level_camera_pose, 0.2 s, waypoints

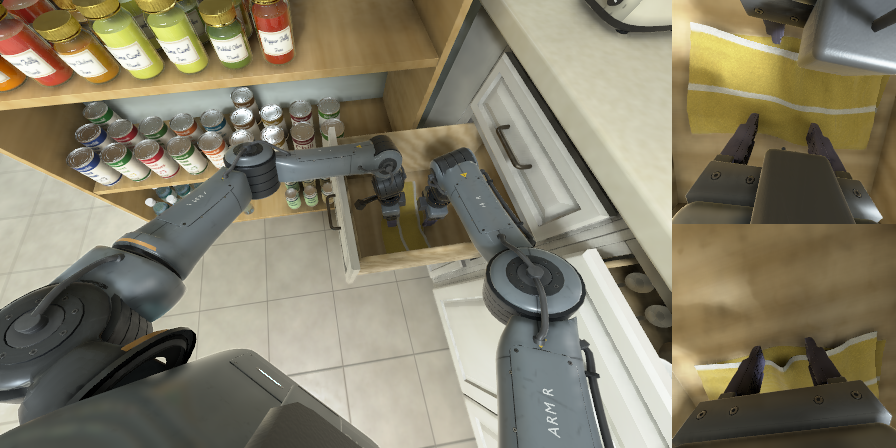R 306 703 307, 10 99 3, 5 2 -100, 57. L 185 697 309, 26 97 0, 3 0 -100, 70. Base. Head 31 69. Camera 1179, 0 93 36, 100 0 0
R577676327510599503505502400057 L546674327526597500503500400070 B500500500 E500500

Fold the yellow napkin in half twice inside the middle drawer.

R577677327510599503505502400057 L546676327 E497499
